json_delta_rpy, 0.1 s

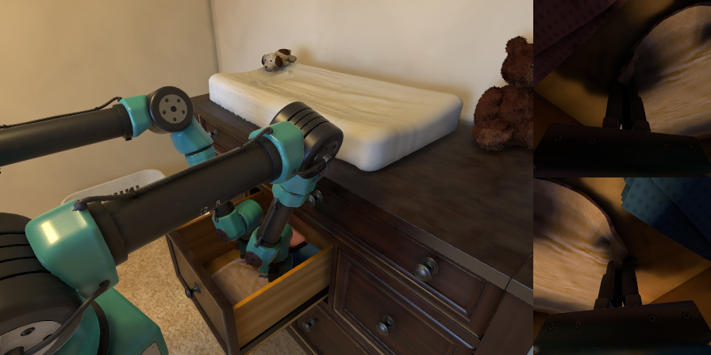R 548 -164 20, -6 -3 -100, 45 -89 0, 5. L 588 -35 19, 0 -1 -100, -85 -53 0, 5. Camera 26 -558 805, 67 53 -52, 59 -80 -5

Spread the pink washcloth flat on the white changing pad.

{"right": {"position": {"x": -1.1, "y": 0.1, "z": 17.0}, "rotation": {"roll": 0.4, "pitch": 0.0, "yaw": 0.5}}, "left": {"position": {"x": -1.9, "y": 0.3, "z": 16.1}, "rotation": {"roll": -0.5, "pitch": 0.1, "yaw": 0.0}, "grip": 0.05}}
